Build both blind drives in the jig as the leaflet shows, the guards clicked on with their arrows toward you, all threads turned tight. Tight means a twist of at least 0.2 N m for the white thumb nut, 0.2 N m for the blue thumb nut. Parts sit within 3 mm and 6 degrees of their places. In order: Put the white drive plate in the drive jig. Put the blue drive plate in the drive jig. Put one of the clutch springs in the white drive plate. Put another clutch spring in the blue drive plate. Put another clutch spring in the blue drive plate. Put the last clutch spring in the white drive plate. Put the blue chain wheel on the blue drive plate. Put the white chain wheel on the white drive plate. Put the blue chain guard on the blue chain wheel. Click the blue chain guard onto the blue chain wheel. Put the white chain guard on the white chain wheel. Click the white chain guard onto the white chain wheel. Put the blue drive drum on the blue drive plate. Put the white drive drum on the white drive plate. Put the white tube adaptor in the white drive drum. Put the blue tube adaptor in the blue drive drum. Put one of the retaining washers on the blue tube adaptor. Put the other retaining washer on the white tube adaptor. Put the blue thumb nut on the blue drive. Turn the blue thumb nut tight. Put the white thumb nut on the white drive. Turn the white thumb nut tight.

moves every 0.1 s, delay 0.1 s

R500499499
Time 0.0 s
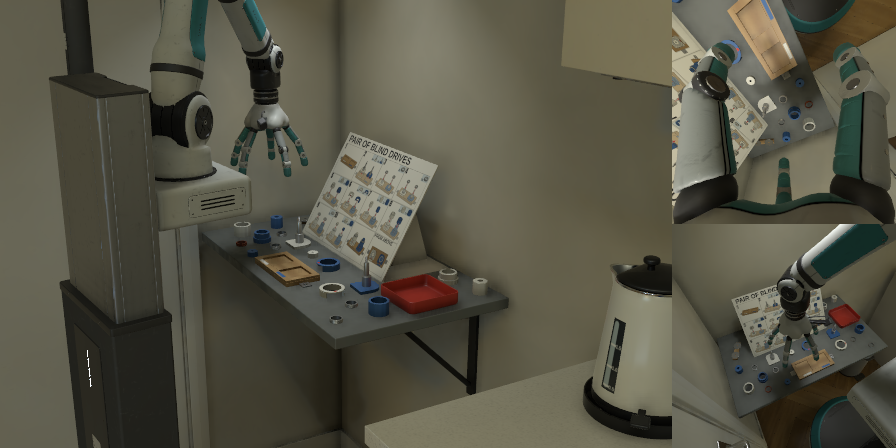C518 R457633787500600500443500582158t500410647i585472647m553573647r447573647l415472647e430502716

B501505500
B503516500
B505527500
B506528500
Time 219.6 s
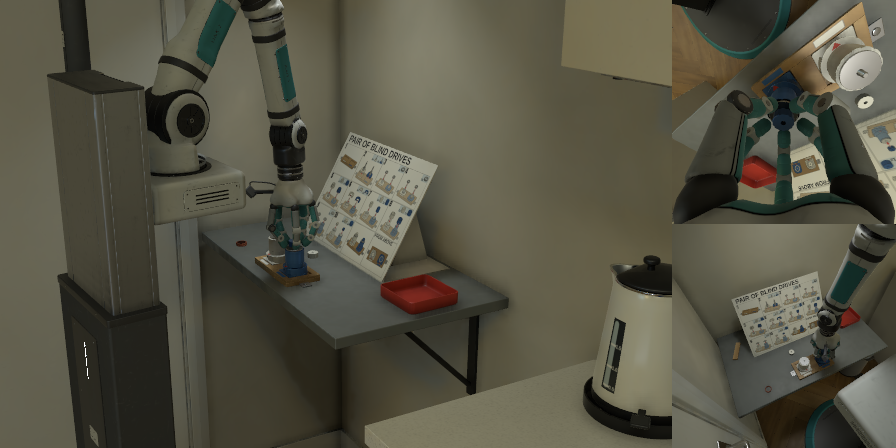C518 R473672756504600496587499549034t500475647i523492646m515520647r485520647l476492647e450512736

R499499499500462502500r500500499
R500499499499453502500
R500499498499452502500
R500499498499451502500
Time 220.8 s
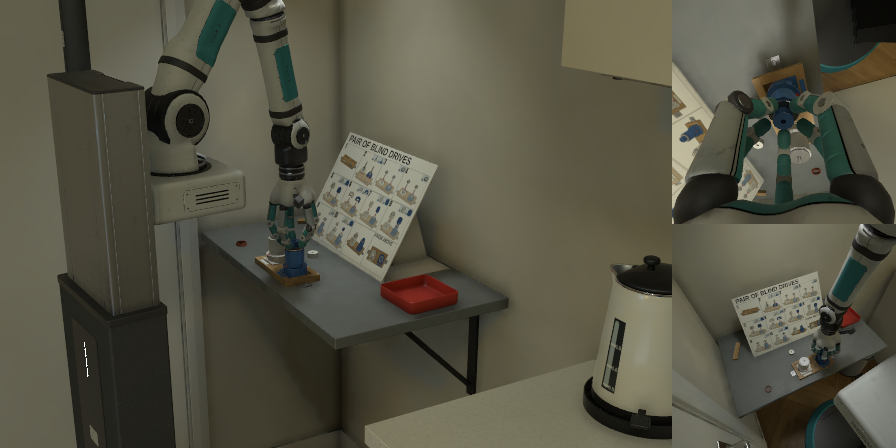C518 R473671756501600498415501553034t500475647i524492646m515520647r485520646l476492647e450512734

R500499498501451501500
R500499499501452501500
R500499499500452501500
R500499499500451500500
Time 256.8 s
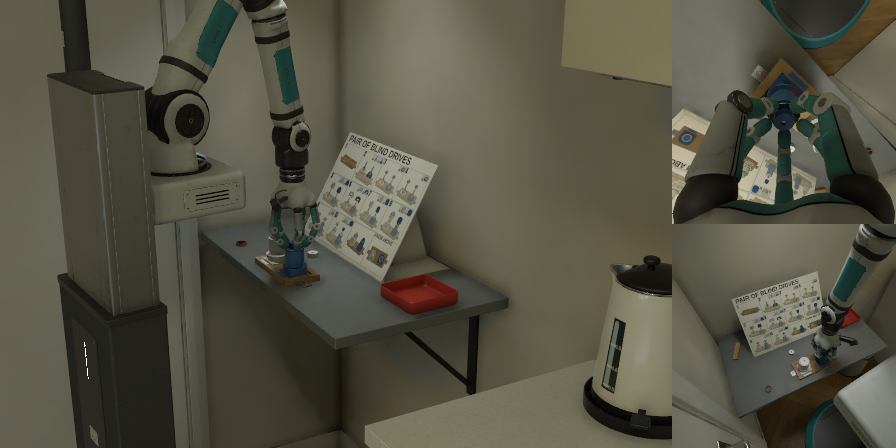C518 R473672756500600500465500594033t500475646i524492646m514520646r486520647l477493647e451512734

R500499499500499500500
hold
Rt500502500i498500500m499499500r501498500l502501500
Rt500505500i496501500m498496500r503496500l505502500
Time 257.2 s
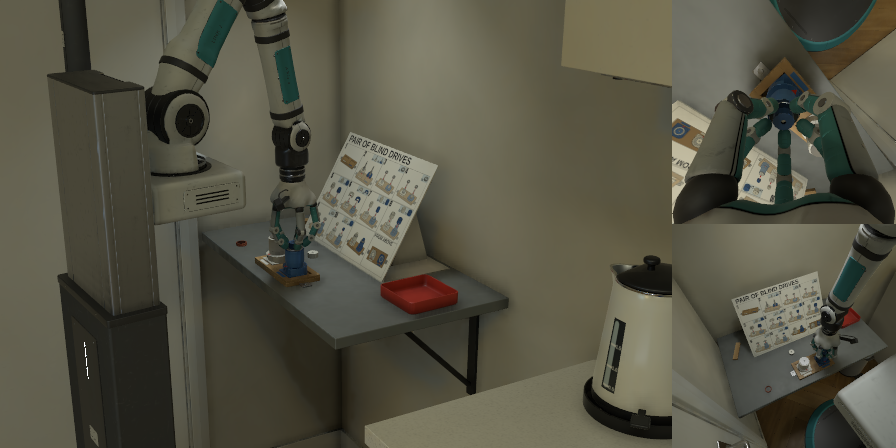C518 R473672756500600500464500593032t500476646i523492646m514520646r486520647l477493647e451512734

Rr503496500
Rt500505500i496502500m498496500r503495500l505502500
Rt500505500i495502500m497496500r501497500l501500500
Rt500499500r500499499
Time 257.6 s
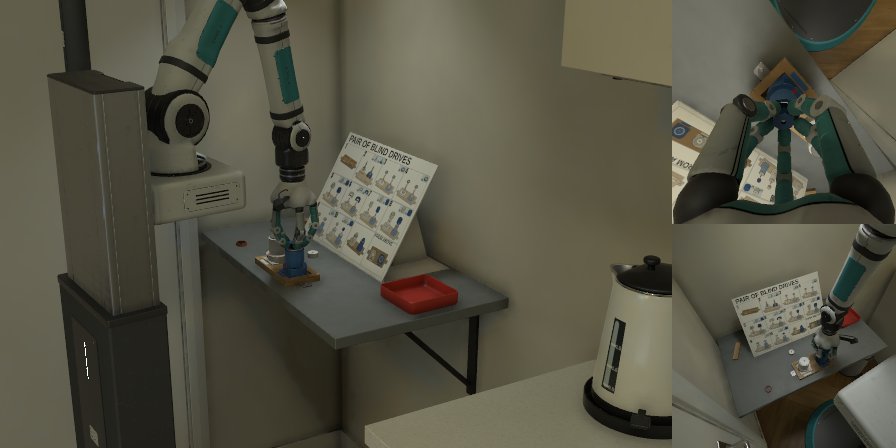C518 R473672756500600500464500593024t500480647i519494647m512516647r488517648l481494647e451512734

Rt500499499m499500500
Rt500508496i491503495m495493495r507490494l512504494
Rt500514494i485505491m491487491r511484491l519506490
Rt500514494i484505490m490486490r512483490l520506489
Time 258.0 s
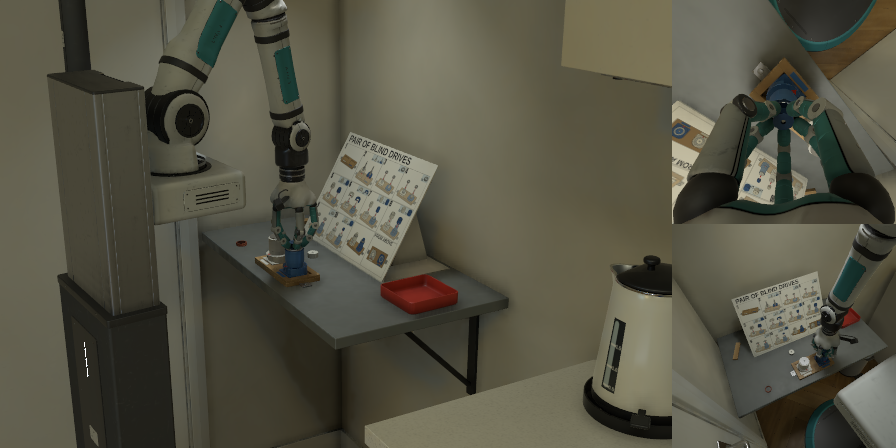C518 R473672756500600500464500593022t500481646i517495646m511515646r489516647l482494647e451512734

R500499498500505500500l518506490
R500499498500524500500
R500499498500543500500l518505490
R500499499501552500500t500513493i484506490m489487490r511483489l519505489
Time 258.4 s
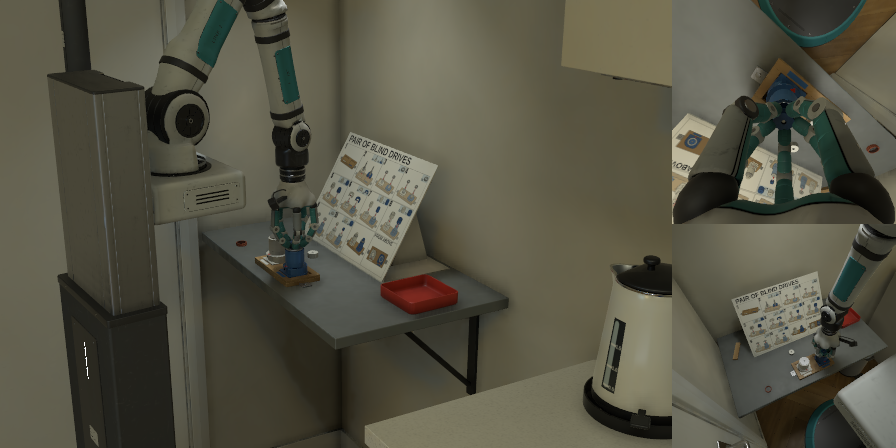C518 R473672756500600500497500600021t500482646i517494646m512514646r489516647l482495647e451512734

R499499499501554500500t500515491i480507487m486484488r513480486l522505487
R499499498500554500500t500517490i478508485m485483486r514478484l524506485
R500499498500554500500
R500499499500554500500i479508486l524505485
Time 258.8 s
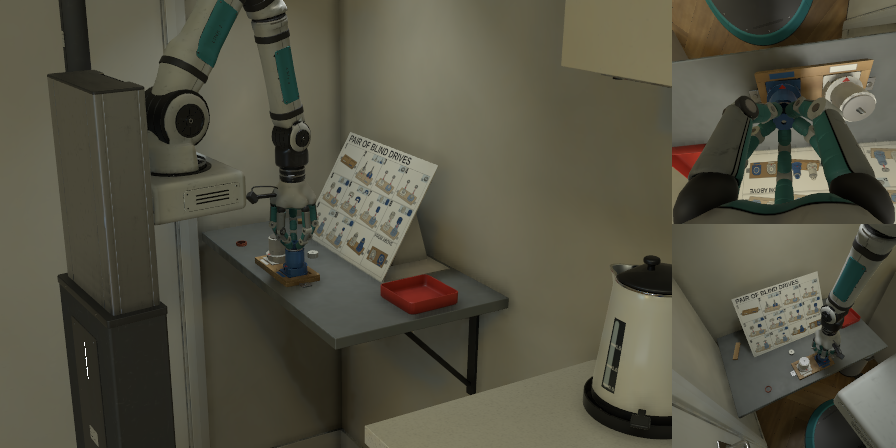C518 R473672756500600500569500572021t500482646i516495646m511514646r489516647l482496647e451512734

R500499499500553500500
R499499499501553500500
R499499498501554500500
R500499498500554500500
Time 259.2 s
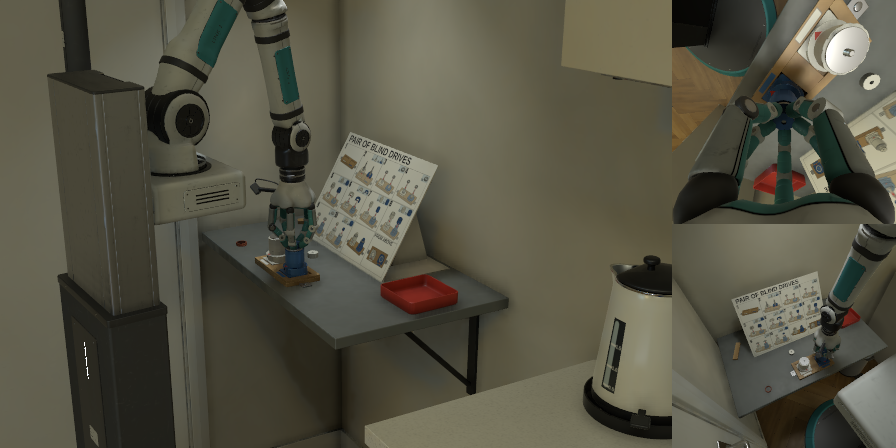C518 R473672756500600500600500502021t500482646i516495646m511514646r489516647l482495646e451512734

R500499498500554500500m484484486l525504485
R499500498500554500500t500514492i483508489m486487489r512480487l521503488
R499500498500554500500t500512493i486507491m487490491r510483489l518501490
R500499498500554500500t500513493i485508490m486489491r510482488l519501489
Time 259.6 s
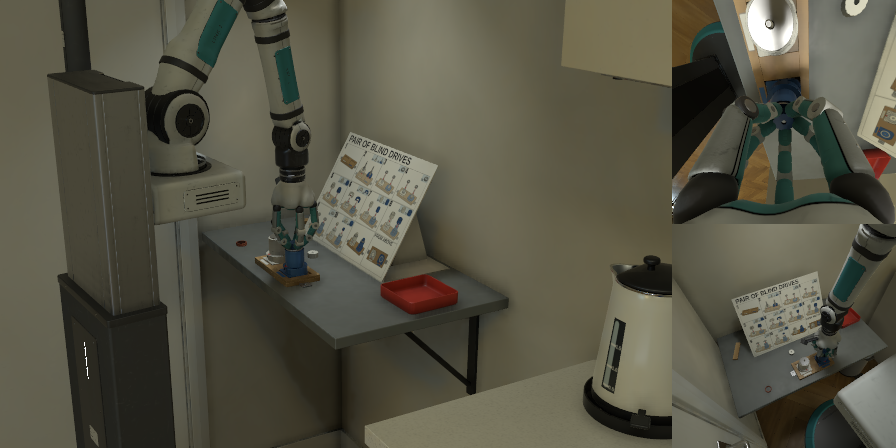C518 R473672756500600500571500430021t500482646i516494646m512514646r490516647l482496646e451512735

R500499498500554500500t500514492i483509489m484488489r511480487l522501488
R499500498500546500500t501517490i480512486m481486486r512476484l525501485
R499499498500526499500m479487486r510476484l525499485
Ri481515486r508475485l525497486
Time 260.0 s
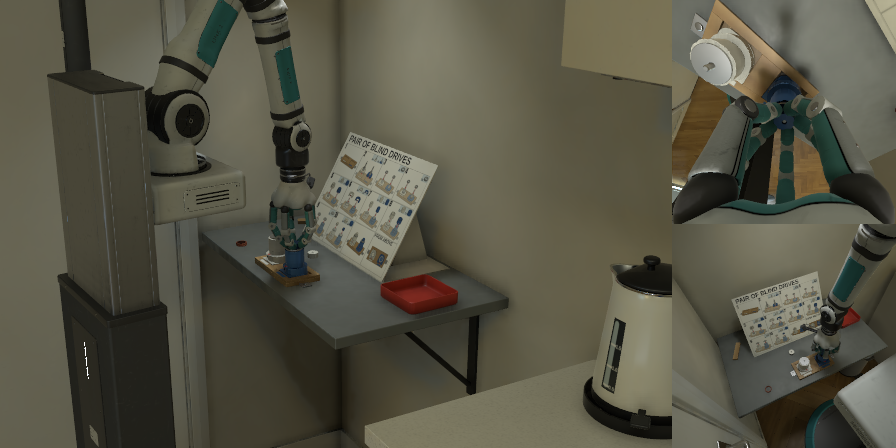C518 R473672756500600499519499402020t500482646i516491646m515512645r494517646l482498646e451512735

Rt501517490i481516486m477489487r507475485l525495486
Rt501517490i482517486m477490487r506475485l526495486
R500499499500504500500
R500499499500512500500t501517490i483518486m476491486r506474484l526493485
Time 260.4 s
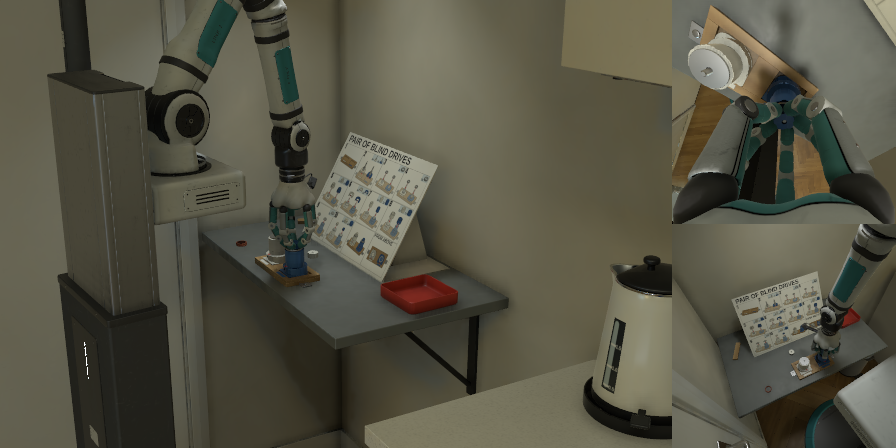C518 R473672756501600499515499401020t500482646i516492646m514512646r493517646l482498646e451512735

R500499498501516500500
R500500498501511500500
Rt501517490i483519486m476491486r505474484l527493485
Rt501517490i483520486m475490486r505473484
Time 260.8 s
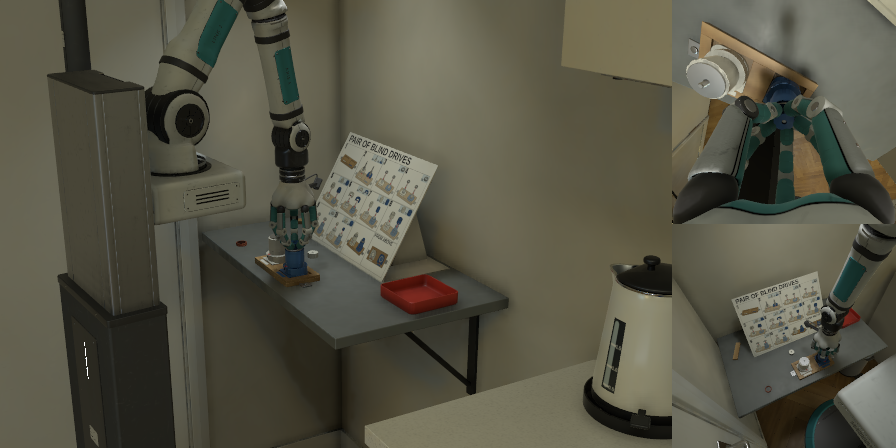C518 R473672756501600500503500400020t500482646i516492646m511515646r493517646l483495646e451512734

Rt501517490m478488486
Rt501510495i488509493m490490493r507485492l513504493
R499499498t500501499i498500499m501497499r502497498l497506501
Rt500499500i501498500m503499500r501500499l494505502
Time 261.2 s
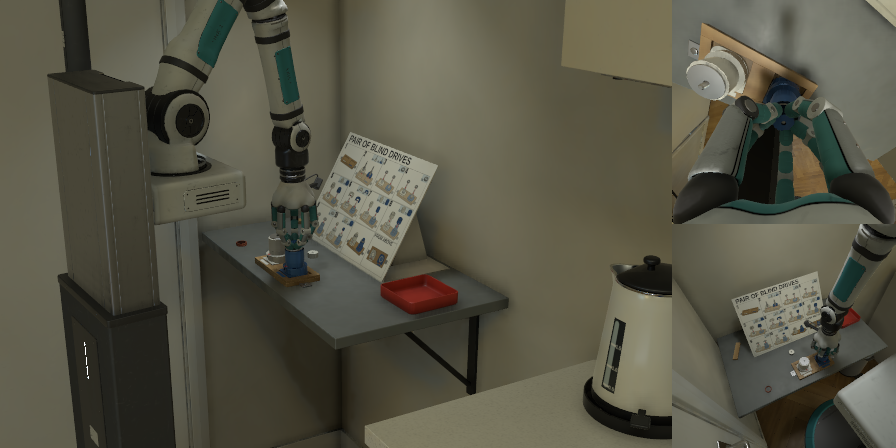C518 R473672756501600500503500400022t500482646i516493646m508518646r492518647l491484644e451512734

Rt500499500i501499500m503499500l494504502
Rt500499500i501500500r500499500l495504502
Rt500499500i501500500m501500500r499500500l497502501
Rt500496500i504499500m503503500r497502500l494502500
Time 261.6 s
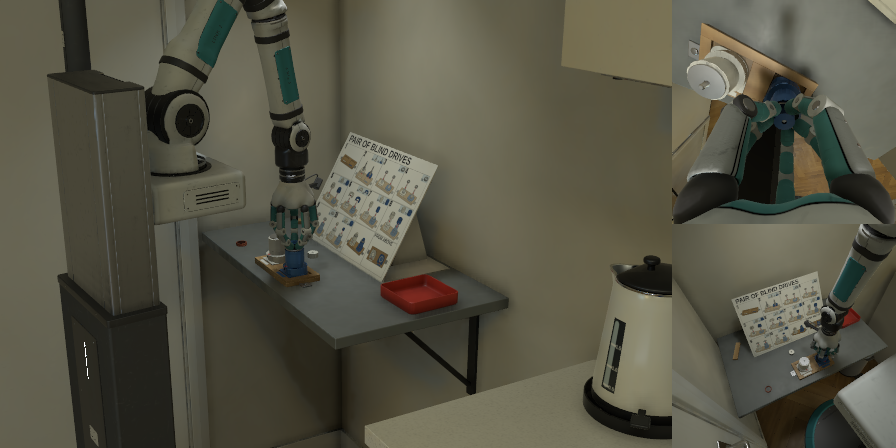C518 R473672756501600500502500400025t500480646i518491646m511518646r492519646l484488647e451512734

Rt500491500i509499500m506507500r493505500l489501500
Rt500491500i511500500m507507500r493505500l489502500
Rt500494500i507500500m504504500r494503500
Rt500498500i503501500l497502500
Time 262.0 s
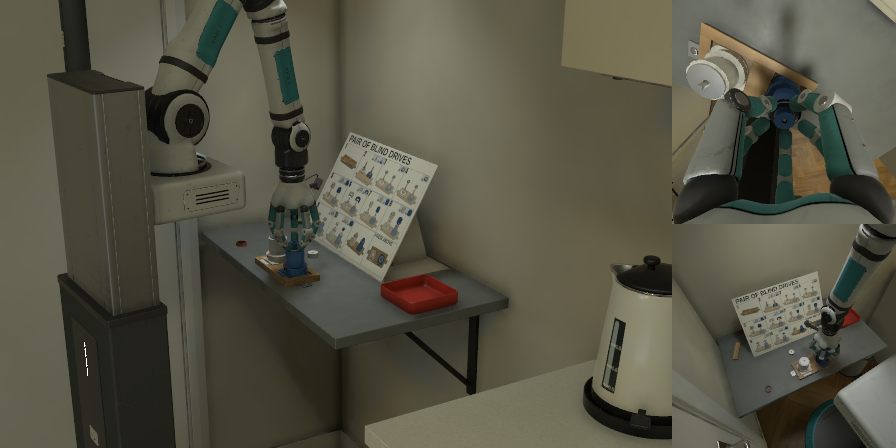C518 R473672756500600500502500400041t500471646i527490646m517524646r485523646l474490646e451512734

Rl499501500
R500497499r499500500
R500491499
R500482500500498500500
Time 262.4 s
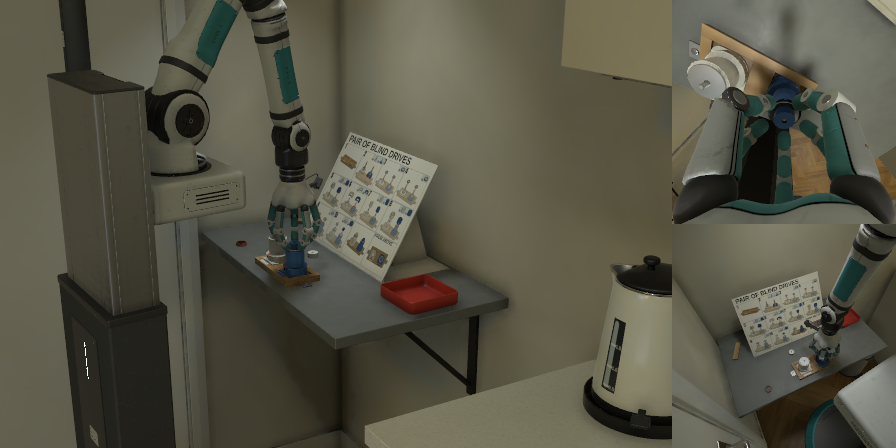C518 R473671756501600500502500400042t500471646i528491646m517524646r484523646l473491646e450511733

R500468503500494500500
R502467511500485500500
R506487523500471500500
R509509534499460501500
